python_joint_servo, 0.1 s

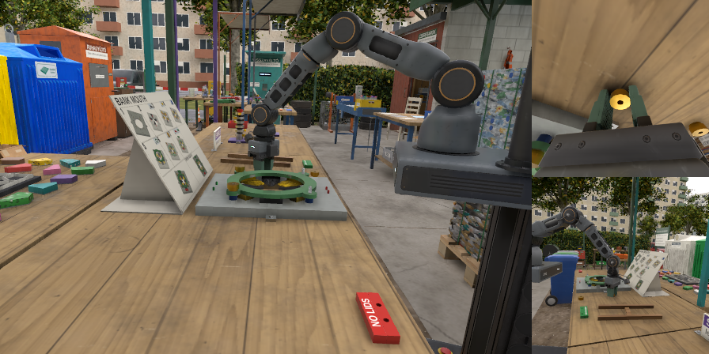R joints 7 59 81 -1 40 21, 584 -69 18, 0 -1 -100, -46 -89 1, 28. Torso joints 589. Base. Camera 222 1007 302, 30 -92 -26, -95 -32 3
arm.servo_j([0.127, 1.034, 1.418, -0.016, 0.690, 0.363])
arm.gripper.move(0.028)
torso.move(0.589)
base.move(0.000, 0.000, 0.000)

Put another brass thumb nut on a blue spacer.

arm.gripper.move(0.018)
